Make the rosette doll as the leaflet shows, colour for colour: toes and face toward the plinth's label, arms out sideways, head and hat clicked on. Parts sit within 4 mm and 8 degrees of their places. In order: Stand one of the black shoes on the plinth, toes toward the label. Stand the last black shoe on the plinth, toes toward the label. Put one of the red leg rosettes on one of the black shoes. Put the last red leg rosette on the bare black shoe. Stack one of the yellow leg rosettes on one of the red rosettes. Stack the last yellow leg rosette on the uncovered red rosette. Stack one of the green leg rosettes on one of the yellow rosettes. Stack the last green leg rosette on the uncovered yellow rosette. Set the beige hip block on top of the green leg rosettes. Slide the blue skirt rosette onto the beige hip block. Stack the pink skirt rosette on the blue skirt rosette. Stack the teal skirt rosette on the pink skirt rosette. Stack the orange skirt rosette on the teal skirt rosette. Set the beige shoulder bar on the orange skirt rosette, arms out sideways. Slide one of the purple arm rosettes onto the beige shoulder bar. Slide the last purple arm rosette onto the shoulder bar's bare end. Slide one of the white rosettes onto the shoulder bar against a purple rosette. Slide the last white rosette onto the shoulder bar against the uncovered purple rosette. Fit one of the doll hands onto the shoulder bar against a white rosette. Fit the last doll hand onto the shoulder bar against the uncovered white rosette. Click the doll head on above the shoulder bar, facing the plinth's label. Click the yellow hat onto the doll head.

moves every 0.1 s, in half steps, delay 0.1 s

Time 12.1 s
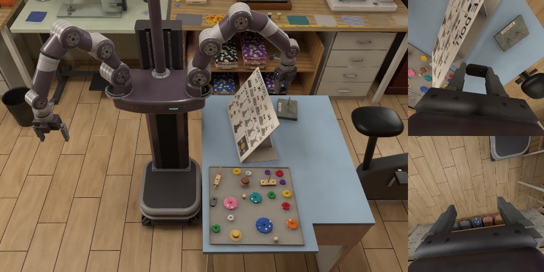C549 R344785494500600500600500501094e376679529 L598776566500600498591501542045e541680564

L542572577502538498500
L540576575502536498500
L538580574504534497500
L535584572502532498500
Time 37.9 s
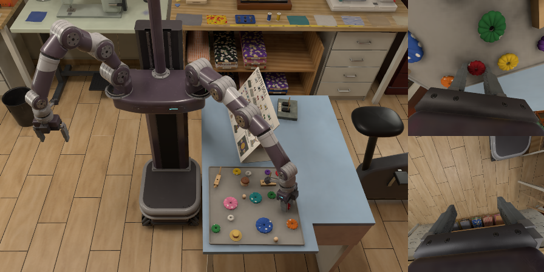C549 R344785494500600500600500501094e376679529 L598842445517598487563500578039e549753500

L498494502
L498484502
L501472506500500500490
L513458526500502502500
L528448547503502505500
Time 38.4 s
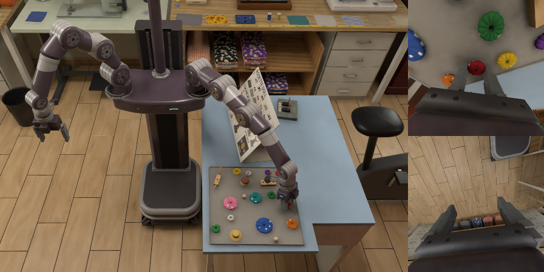C549 R344785494500600500600500501094e376679529 L598838446517598487563500578039e550747501

L541452571504504507500
L551464588506504507500
L557474597506504507500
L557478599506504509500
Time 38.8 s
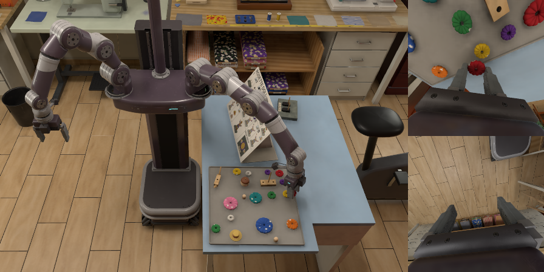C549 R344785494500600500600500501094e376679529 L607830461512599488565501576039e558737509

L554482601506506509500
L550482602505506505500
L544482603503506504500
L538482605503504504500
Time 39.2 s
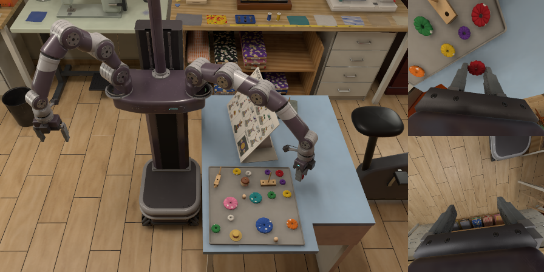C549 R344785494500600500600500501094e376679529 L618826481507599491568502573039e565733521

L530482608503504504500
L525482611502506502500
L515484611500506500500
L509484613500506498500
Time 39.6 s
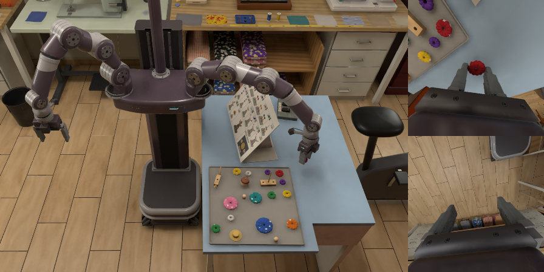C549 R344785494500600500600500501094e376679529 L625823503505599491571503570039e569726533

L499484613500504498500
L495484615497504496500
L490484612497506496500
L492486612497506496500
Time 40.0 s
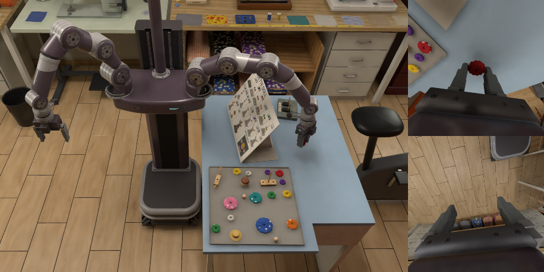C549 R344785494500600500600500501094e376679529 L625821527507599488574503568039e569718547

L492486612497506496500
L495488613497504496500
L497488613499504496500
L499488613499506496500
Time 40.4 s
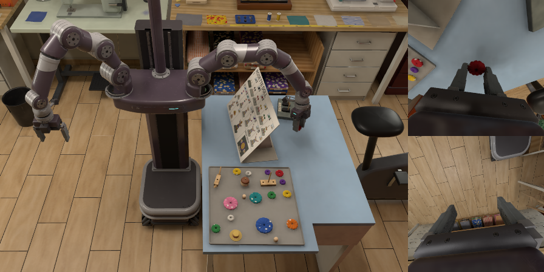C549 R344785494500600500600500501094e376679529 L624818550509599485576503565039e568713561

L498488611500506498500
L501488612500504498500
L503488612499504496500
L504490609499506496500
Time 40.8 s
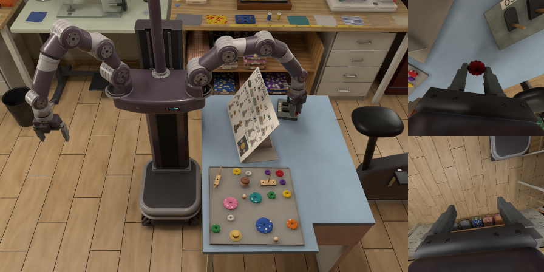C549 R344785494500600500600500501094e376679529 L624816576511598483579502561039e567713575

L504492607500506498500
L503494604500504498500
L504498589500502498500
L504500571500502498500
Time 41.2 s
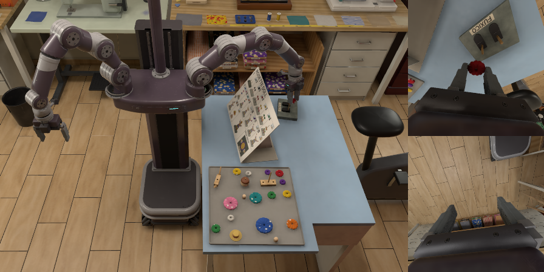C549 R344785494500600500600500501094e376679529 L625815595512598482581501558039e566718588

L503504546
L501506526
L500502510
L500498502
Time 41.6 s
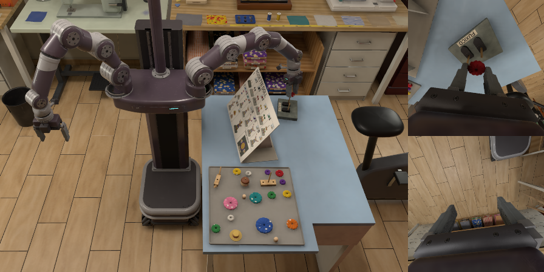C549 R344785494500600500600500501094e376679529 L625816604512598481582501558039e566721592

hold
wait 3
L499498496
hold
L497498496
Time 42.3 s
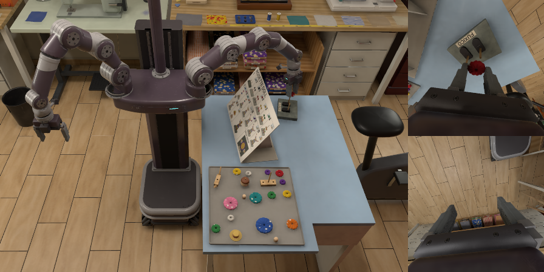C549 R344785494500600500600500501094e376679529 L626816604512598482582501558039e566721591

hold
hold
hold
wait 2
L500508508
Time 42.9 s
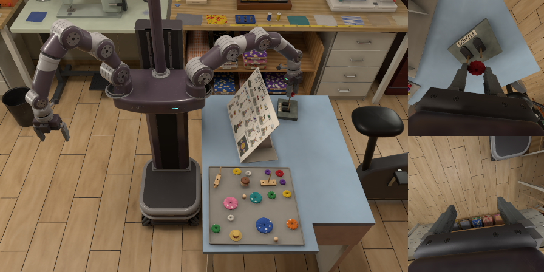C549 R344785494500600500600500501094e376679529 L625816603512598482582501558039e566721591

L501518514
L501522516500500498500
L500518512
L499514506
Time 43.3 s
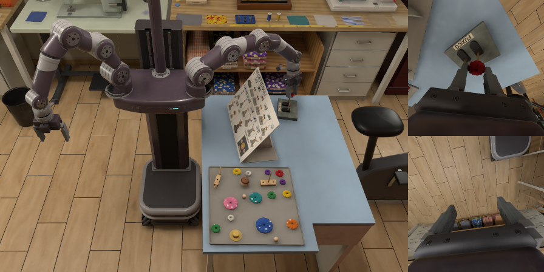C549 R344785494500600500600500501094e376679529 L626820606513597481582501558039e566725593

L498512502502500500500
L498512500
L498514498
L498522498
